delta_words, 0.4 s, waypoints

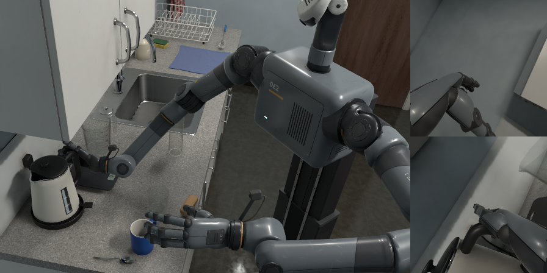R -429 993 1118, -81 -9 -58, -58 11 80, 0, tips 67 95 79, 27 81 104, 6 83 111, -16 79 105. L -22 706 643, -76 26 60, 65 35 67, 96, tips 17 13 122, 29 -106 123, 6 -107 125, -18 -107 121. Camera 1162, 5 60 80, 100 -8 0

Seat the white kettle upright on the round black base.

R right 1 down 4 tipaway 1 ccw 2 tipright 2t499500500i500500500m500501500r500501500 L left 1
